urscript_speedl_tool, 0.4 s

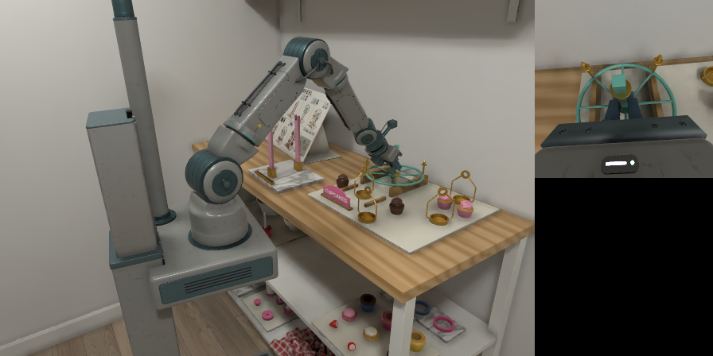R 423 527 1285, 61 70 37, 52 0 -85, 12. Base. Camera 1464, -2 39 92, 100 5 0

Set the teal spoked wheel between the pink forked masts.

speedl(in_tool([0.058, -0.002, -0.059, 0.00, 0.00, 0.02]), a=5)
rq_move(255)
set_base([0.000, 0.000, 0.000])
